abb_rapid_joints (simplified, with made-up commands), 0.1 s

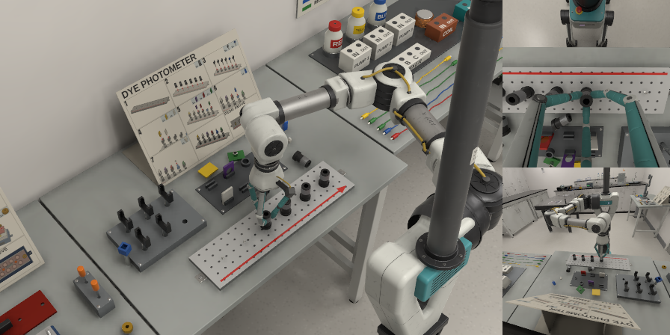R joints 95 26 -89 100 -91 91 -167, 480 6 61, 0 -1 -100, 48 88 -1, 19, tips 0 -15 199, 14 8 199, -14 8 199. Torso joints 268. Base. Camera -278 704 1406, 51 -43 -75, -65 -76 0
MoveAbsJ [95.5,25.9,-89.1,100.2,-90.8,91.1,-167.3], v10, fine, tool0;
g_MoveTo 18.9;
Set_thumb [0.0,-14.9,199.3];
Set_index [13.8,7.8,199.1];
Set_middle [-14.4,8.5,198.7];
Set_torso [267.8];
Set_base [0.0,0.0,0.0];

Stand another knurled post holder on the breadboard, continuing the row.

MoveAbsJ [95.0,26.1,-89.3,100.3,-91.2,90.6,-167.6], v40, fine, tool0;
g_MoveTo 4.3;
Set_thumb [0.0,-0.9,194.8];
Set_index [-2.4,-4.5,192.1];
Set_middle [0.5,-3.0,191.9];
